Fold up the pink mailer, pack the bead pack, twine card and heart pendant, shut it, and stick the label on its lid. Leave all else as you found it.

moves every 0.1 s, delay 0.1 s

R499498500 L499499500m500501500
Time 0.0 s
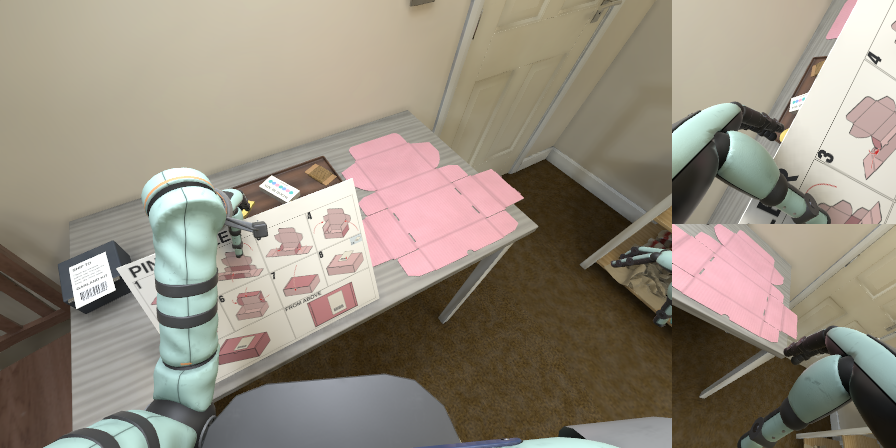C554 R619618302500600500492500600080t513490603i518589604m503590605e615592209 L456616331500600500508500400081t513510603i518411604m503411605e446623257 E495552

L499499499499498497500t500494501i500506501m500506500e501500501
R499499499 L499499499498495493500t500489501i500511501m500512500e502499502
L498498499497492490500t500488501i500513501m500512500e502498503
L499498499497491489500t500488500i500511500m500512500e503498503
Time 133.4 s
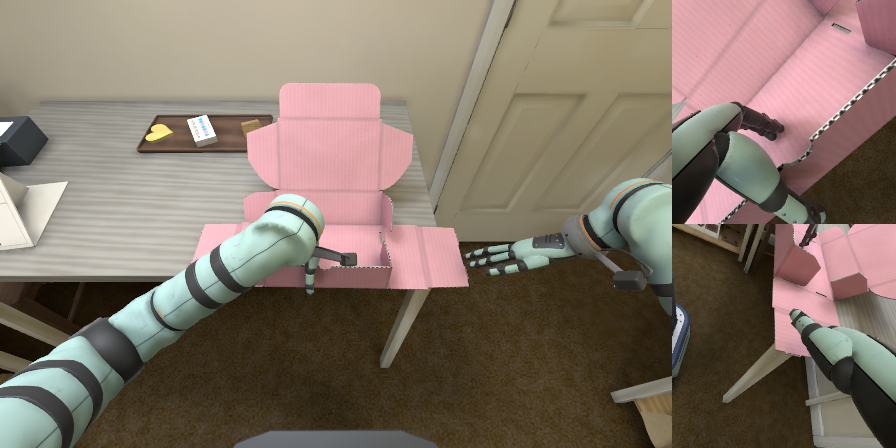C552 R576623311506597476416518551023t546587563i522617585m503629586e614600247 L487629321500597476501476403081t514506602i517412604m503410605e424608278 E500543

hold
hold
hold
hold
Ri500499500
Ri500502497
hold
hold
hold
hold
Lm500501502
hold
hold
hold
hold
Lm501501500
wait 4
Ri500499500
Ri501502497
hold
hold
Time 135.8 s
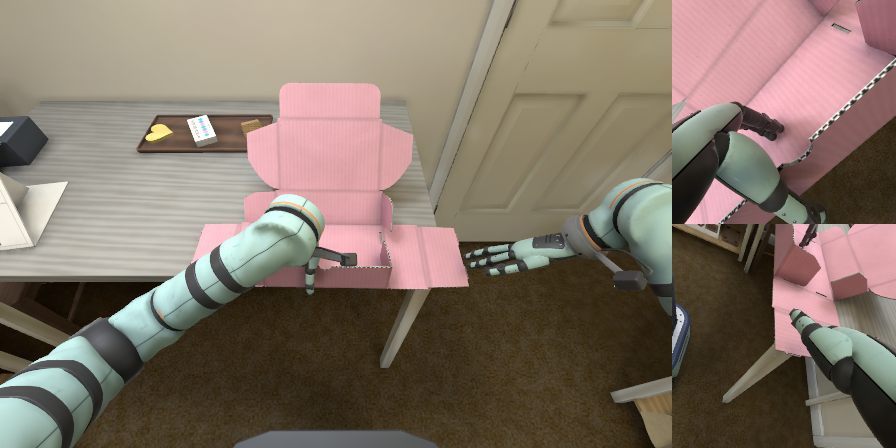C552 R576623311506597476416518551023t546587563i522617585m503629586e614600247 L487629321500597476501476403081t514506602i517412604m503410605e424608278 E500543

Ri500503496
hold
hold
hold
hold
Lt501500501
hold
hold
Lt501498500
hold
Lt500499500
hold
Ri500499500
Ri500502497
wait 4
Rt502499500i500502497
Rt514488507i499497504m500496504
Rt519465522i498486512m500486512
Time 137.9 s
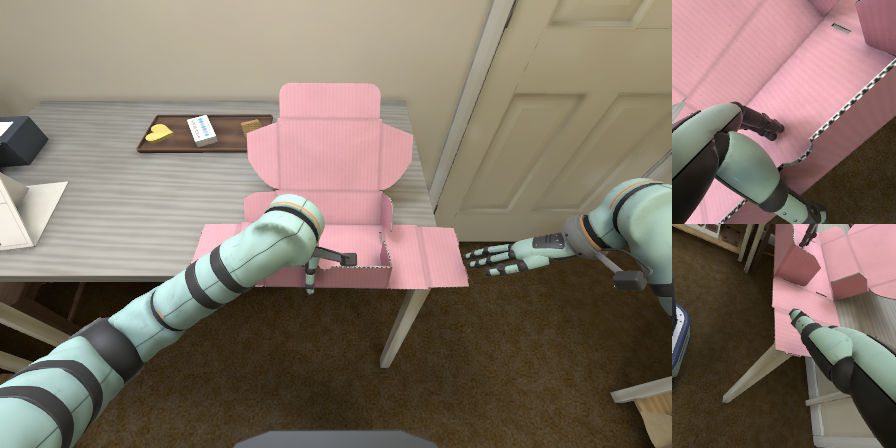C552 R576623311506597476416518551024t547586563i522618585m503629586e614600247 L487629321500597476501476403081t514506602i517412604m503410605e424608278 E500543

Rt505441535i497478516m500472517
Rt471425535i497478514m500469514
Rt454434522i498484509m500478508
Rt461458507m500487503
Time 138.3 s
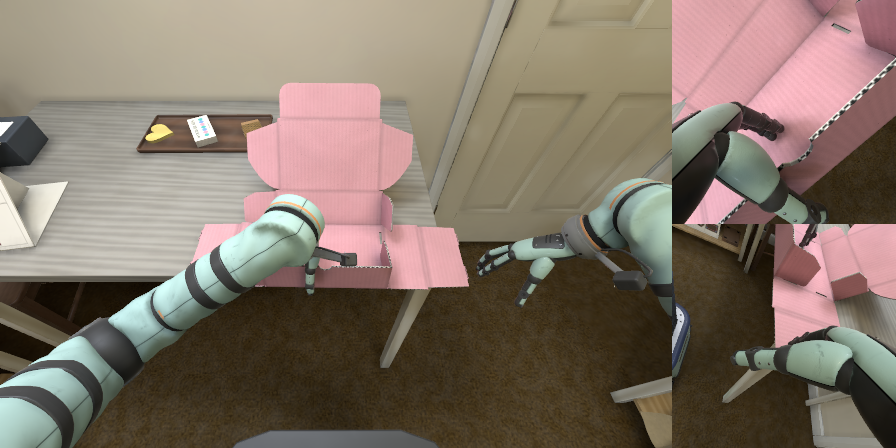C552 R576623311506597476416518551071t538511605i518593603m504596604e614600247 L487629321500597476501476403081t514506602i517412604m503410605e424608278 E500543

Rt478478498m500494501
hold
Rt494496499
hold
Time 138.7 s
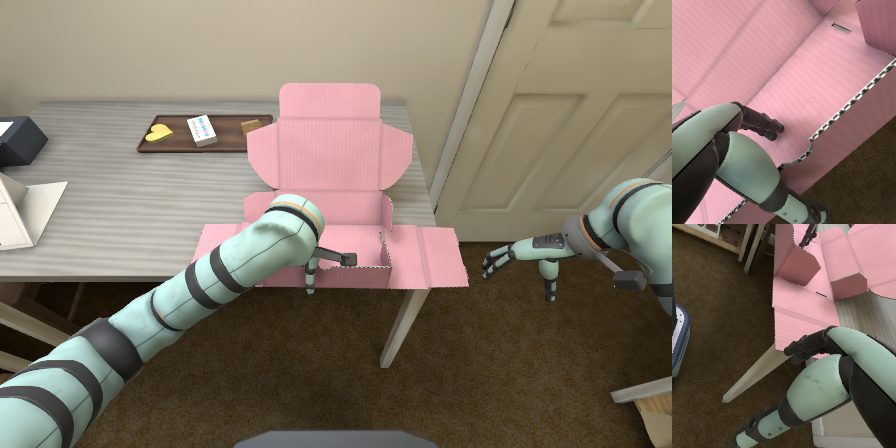C552 R576623311506597476416518551080t517490604i518590604m504590605e614600247 L487629321500597476501476403081t514506602i517412604m503410605e424608278 E500543

Rt497500500 Lt499500500
Lm501500501
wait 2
R499500505500507507500e493510497 Lm500501500
R498500510500514514500e487516494
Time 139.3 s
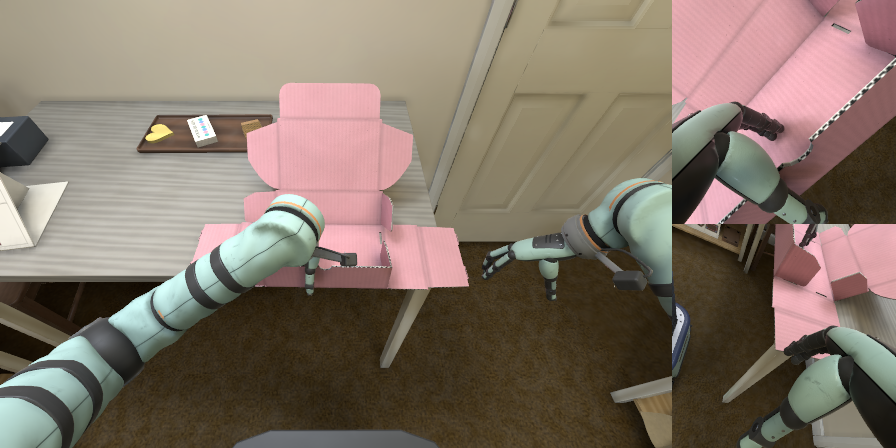C552 R576623311506597476416518551080t513489603i518590604m504590605e614600247 L487629321500597476501476403081t513507602i517412604m504410605e424608278 E500543

R498501512501517516500e485518492
R498501512501519517500e484519490
R497501512501519518500e482519490 Lt501500500
R497502512501519518500e480519490 Lm501501501
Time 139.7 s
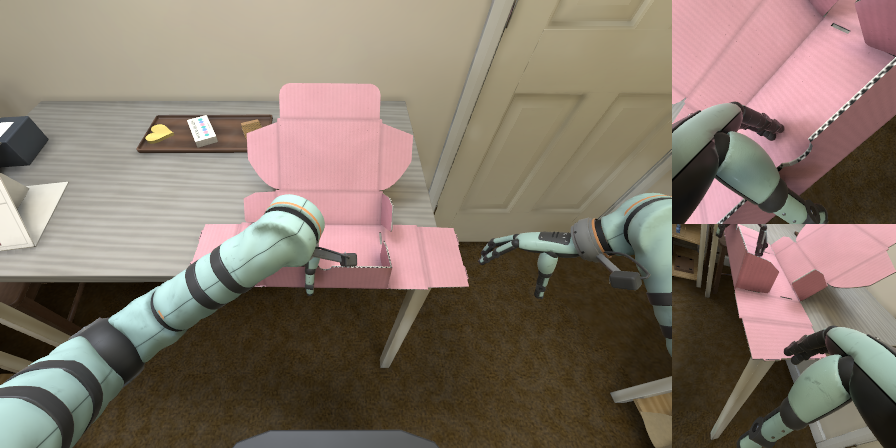C552 R575624316477595479429498570080t513489603i518590604m504590605e608608243 L487629321500597476501476403081t513507602i517412604m503410605e424608278 E500543

R497502512501519518500e478519490
R496502512501519518500e476519491
R496503512501519519500e474518491
R496503512501519519500e472518491
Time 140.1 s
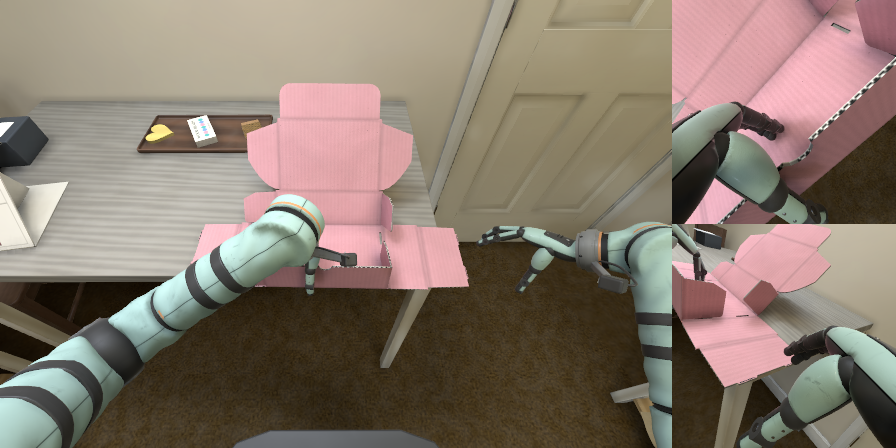C552 R573625323446584491456481587080t513489603i518590604m504590605e599616239 L487629321500597476501476403081t514507602i517412604m503410605e424608278 E500543

R496503511500519518500e470517492 Lm501501502
R496503511500519518500
R495502511501519518500
R495504511502519517500
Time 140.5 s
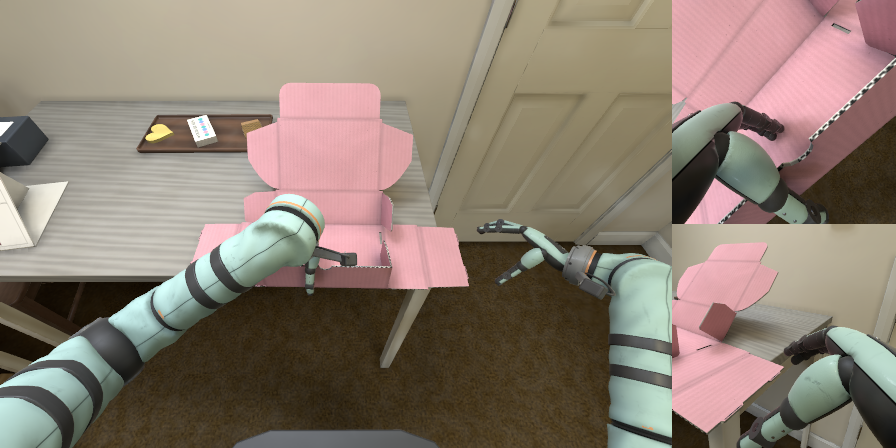C552 R570626329423562514495472596080t513489603i518590604m504590605e582625234 L487629321500597476501476403081t514507602i517412604m504410606e424608278 E500543

R494512507503515512500e471509491
R491519503503510508500e479506488
R487517501501511506500e481504485
R484511499496513505500e483503482 Lm500501500
